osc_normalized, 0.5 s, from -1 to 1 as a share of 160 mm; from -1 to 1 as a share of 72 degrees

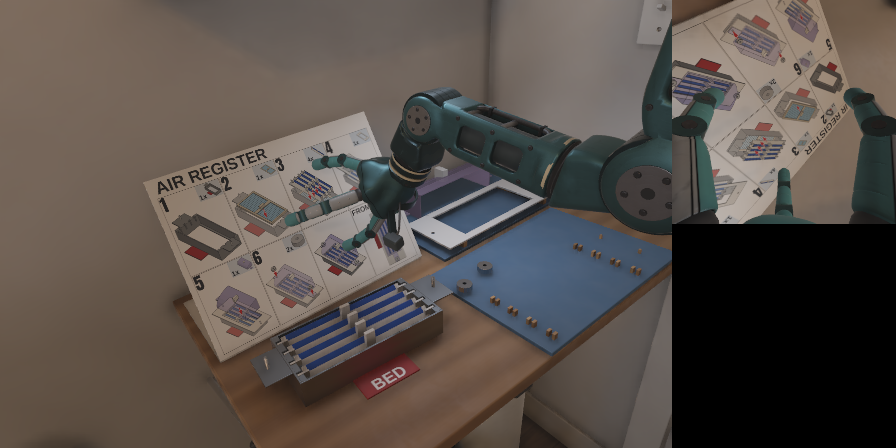R 486 230 179, 61 68 -40, 12 42 90, 148, tips 0 -83 152, 72 42 152, -72 42 153. Base. Camera -156 422 525, 83 -27 -49, -37 -92 -12

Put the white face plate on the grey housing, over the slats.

[0.000, 0.000, 0.000, 0.000, 0.000, 0.000, -1.00, 0.000, 0.000, 0.000, 0.000, 0.000, 0.000, 0.000, 0.000, 0.000, 0.005, 0.000, 0.000]
